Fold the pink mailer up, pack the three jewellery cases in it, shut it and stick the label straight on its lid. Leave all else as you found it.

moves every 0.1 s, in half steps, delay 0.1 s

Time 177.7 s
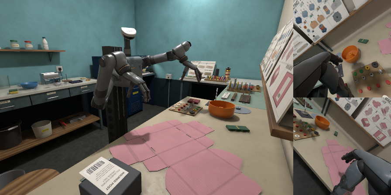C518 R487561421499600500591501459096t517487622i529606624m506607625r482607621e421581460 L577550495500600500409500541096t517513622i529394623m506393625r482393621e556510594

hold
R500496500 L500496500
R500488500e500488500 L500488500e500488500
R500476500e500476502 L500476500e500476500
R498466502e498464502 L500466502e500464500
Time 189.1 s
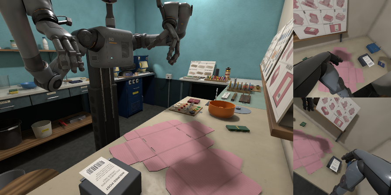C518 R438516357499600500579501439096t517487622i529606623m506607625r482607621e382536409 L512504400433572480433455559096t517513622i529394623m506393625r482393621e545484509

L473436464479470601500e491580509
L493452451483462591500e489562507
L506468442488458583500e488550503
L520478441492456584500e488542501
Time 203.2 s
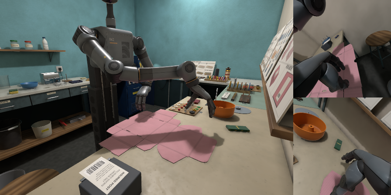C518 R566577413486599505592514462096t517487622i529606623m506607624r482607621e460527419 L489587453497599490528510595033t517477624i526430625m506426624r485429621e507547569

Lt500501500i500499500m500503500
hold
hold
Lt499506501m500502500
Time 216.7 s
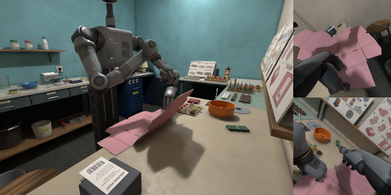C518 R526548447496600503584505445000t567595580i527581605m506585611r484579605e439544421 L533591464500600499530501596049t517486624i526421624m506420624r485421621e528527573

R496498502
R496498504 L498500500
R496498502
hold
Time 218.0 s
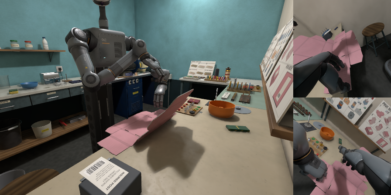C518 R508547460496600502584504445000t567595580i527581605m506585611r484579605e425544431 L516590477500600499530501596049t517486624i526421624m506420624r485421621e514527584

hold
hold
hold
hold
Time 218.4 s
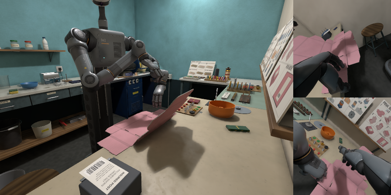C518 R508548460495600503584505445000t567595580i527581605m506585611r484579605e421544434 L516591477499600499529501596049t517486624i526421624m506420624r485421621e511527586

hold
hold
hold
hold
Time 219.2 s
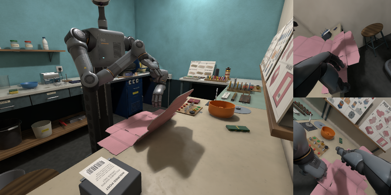C518 R508547461496600503584505445000t576580590i528587615m506587613r484581608e422544434 L516591477500600499529501596049t517486624i526421624m506420624r485421621e511527586

Rt446421525i501514505m500517509r498520511
Rt452453509r499517505
Rt475474497m500505501
Rt487489497i500502499
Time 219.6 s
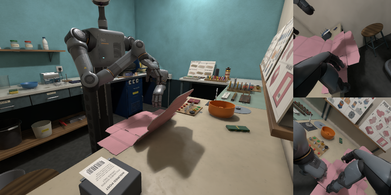C518 R508548460496600503584505445093t526495624i529603624m506606624r482605621e422544434 L516591477500600499529501596049t517486624i526421624m506420624r485421621e511527586

Rt493494498
hold
hold
R480516465498490494500t499509502i500499500m500496500r500496500 Lt500503500i500497500m500497500r500497500
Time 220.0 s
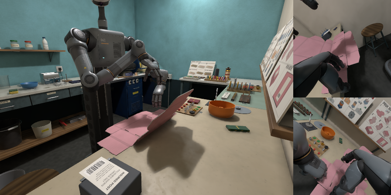C518 R508547461496600503584505445096t518488622i529602625m506607624r482607621e422544434 L516591477500600499529501596049t517486624i526421624m506420624r485421621e511527586

R463534429495482490500t499515502i499493500m500490500r501490500 Lt500509500i501491500m500491500r499491500
R454542416495480488500t499517501i499490499m500487500r501487500 Lt500514500i501486500m500486500r499486500
R452542414497480486500t500512500i499492499m500487500r501487500 Lt500517500i502484500m500483500r499485500
R454542416495478486500t500510499i499493499m500487500r501487500 Lt500518498i501486500m500483500r499484500
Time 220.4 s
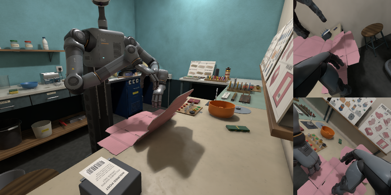C518 R500555446503600500590497457074t517503624i528592625m506596624r483595621e404545427 L516591477500600499529501596070t517496624i528410625m506410624r484410621e511527586

R458542421495478488500t500512500i499490500m500488500r501488500 L500500494500502500500t500514498i501489500m500486500r499486500
R455542423495480486500i499488500m500488500r501488500e381462479 L501498458498512498500
R449546424495480482500i499489500m500490500r500495500 L500496420498520494500i500495499
R440554442496476476500t500503500i500495500m500495500r500495500 L499494400498524494500
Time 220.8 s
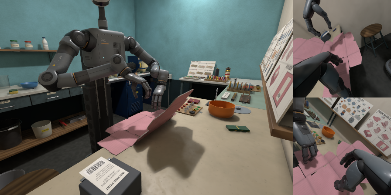C518 R490564429514599497595486473049t517515624i527581625m506581624r484580621e377540421 L516591471501600498535501594096t517512622i529396624m506393625r482394621e512529582

R428562469494476470500t500499500i500499500m500501500r500496500 L499492398498526494500
R424562503494478466500t501507499i500496499m500499500 L499492402496526494500
R424560531497480464500t500501500i500498500m500498500r500499500 L499496408496526494500
R434562551497482460500t500505500i500496500r500499500 L500518422498522496500
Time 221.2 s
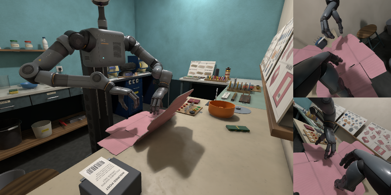C518 R475577424537593498593463491042t517519623i526576624m506578624r485576621e350530428 L516590448505600496553500585096t517513622i529394623m506393625r482394621e517531559

R449564563497482460500t500498500i500501500 L500538440498514496500
R471564572499486462500i500501500 L500530468498508498500
R488562577503488464500
R508552563502490472500t500499500 L502500502
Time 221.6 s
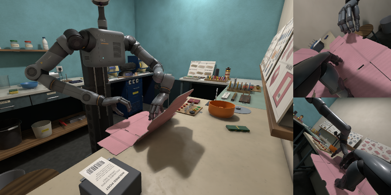C518 R466590439562578502578438503041t517518623i526576624m506576624r485576621e338533449 L516595437506600496562500579096t517513622i529394623m506393625r482394621e516531543

R519540537501494484500
R517522515
R506508502502500498500
hold
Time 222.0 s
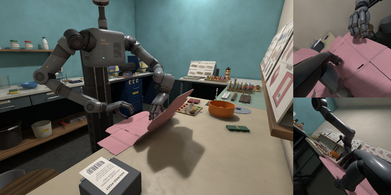C518 R469597446570571505571430505042t517518623i526576625m506576624r485576621e343539455 L516595438506600495561500579096t517513622i529394623m506393625r482394621e516531543

hold
R506500496
R513500489
R515500487
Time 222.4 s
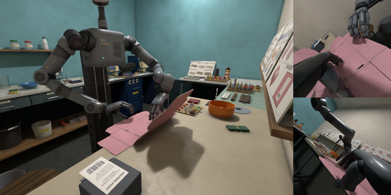C518 R470597445571571505570429505042t517518623i526576625m506576624r485576621e344540455 L516595438506600495561500579096t517513622i529394623m506393625r482394621e516531543

R515500489
R515500489
R513500489
R513500489
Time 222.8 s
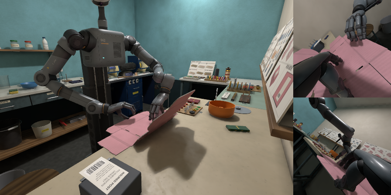C518 R473597442570571505571429505042t517518623i526576625m506576624r485576621e346541452 L516595438506600495561500579096t517513622i529394623m506393625r482394621e516531543

R511502491
R494502500
R473502506
R455508491
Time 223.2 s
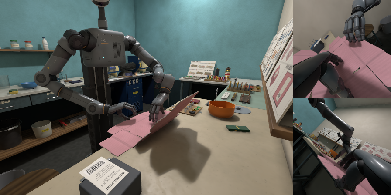C518 R473598441570571505571429505042t517518623i526576625m506576624r485576621e347541451 L516595438506600495561500579096t517513622i529394623m506393625r482394621e516531543

R448516472
R466512477500498500500
R489504491
hold
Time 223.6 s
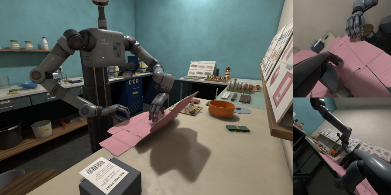C518 R464600438570571506571429506042t517518623i526576625m506576624r485576621e343537450 L516595438506600495561500579096t517513622i529394623m506393625r482394621e516531543

hold
hold
hold
R500500498
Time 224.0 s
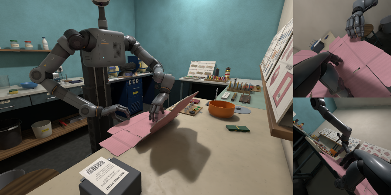C518 R465600438570571506571429506042t517518623i526576625m506576624r485576621e343537450 L516595438506600495561500579096t517513622i529394623m506393625r482394621e516531543

R502502498
hold
hold
hold
R505512488500504500500 L513510489500502500500
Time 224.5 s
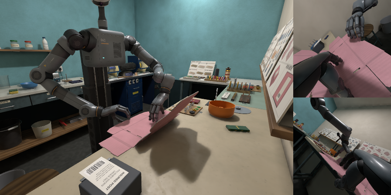C518 R465600438570571506571429506042t517518623i526576625m506576624r485576621e343537449 L516595438506600495561500579096t517513622i529394623m506393625r482394621e516531543

R512524477500506500500 L523520482500504500500
R524518474 L517524483
R528506474 L509524493
R517500485 L502522498
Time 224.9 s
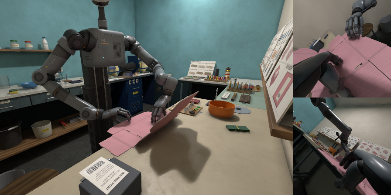C518 R468603434571571504571429504042t517518623i526576625m506576624r485576621e346540449 L519599435506600495563500578096t517513622i529394623m506393625r482394621e515531538

R506496496500500502500 L502528504500500498500
R510482497499502514500
R517466491500506528500 L502526502
R519456489500510532500 Lt501500500
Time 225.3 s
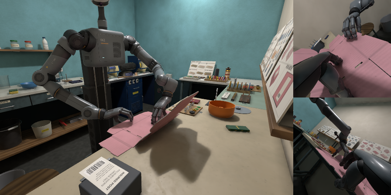C518 R470602432567574503574432504042t517517623i526576625m506576624r485576621e348540446 L519600434506599492563502578096t516513622i529394623m506393624r482394621e515531538

R519452489500512528500t499502500 Lm500499502
R523452488500514526500
R529458482500514526500t499505500
R534464476502512526500 Lt501499500
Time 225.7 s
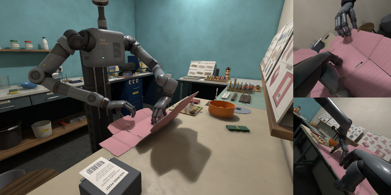C518 R473592430550587498587450496045t517514624i526576625m506576624r485576621e346537444 L519599434506599492563503578096t517514622i529394623m506393624r482394621e515531538

R538470473502512526500t499507500 Lm500499502
R540478469502512526500t500507500 Li500501500
R542486469504512526500t500508499 Lt500498501
R544496467504512524500t500508499
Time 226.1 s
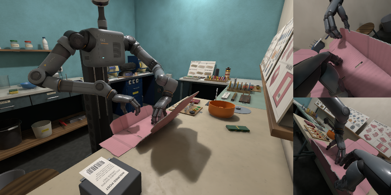C518 R480586424531595495594468486045t516514624i526576625m506576624r485576621e354538434 L519599434506599491563503578096t517514621i529394624m506393625r482394621e515531538

R545502465504512522500t500509499 Li500497499
R543508465504512522500t500509499 Lt500498500
R540516467505512520500 Li500496499
R536520471505508516500t500509499 Li500497499
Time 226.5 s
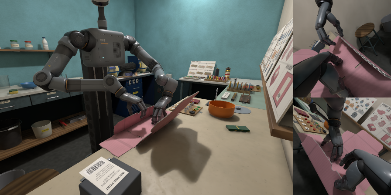C518 R487586418514599497596486476043t517516624i526576625m506576624r485576621e368540425 L519599434506599491563503578096t517513622i529395624m506393625r482394621e515531538

R532524474503504510500 Lt500497501i500499500
R526526478502502504500
R521526481500502502500 Lt500496501i500501500m500499500
R515518487 Lt500495501
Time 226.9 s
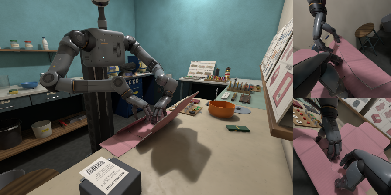C518 R493590413505600499596495471041t517518624i526576625m506576624r485576621e378541423 L519599434506599491563503578096t517513622i529393623m506393625r482394621e515531538

R509516491
Rt500511499 Lt500495501m500500501
R505516490 Lm500501501
Rt500512499 Lt501497500m500502501
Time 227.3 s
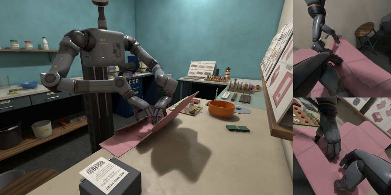C518 R494591413504600498595495471045t517515624i526576625m506576624r485576621e380542422 L520599435507599492562502578096t517511622i529394623m506391624r482394621e515531538

hold
Rt499513498
Lm500503502
Rt499514498 Lt501496501
R505512492 Lm500504502
R492500501t499515498
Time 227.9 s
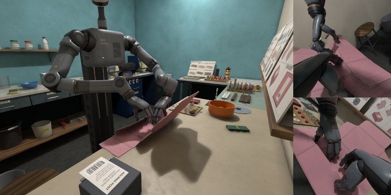C518 R494591413504600498595496471044t517515624i526576625m506576624r485576621e380542422 L520599435507599492562502578096t517512621i529394623m506391624r482394621e515531538

R479486511 Lm500504502
R472482520 Lm500504502
R466486526t500504499 Lm500504502
R468496524t500501500
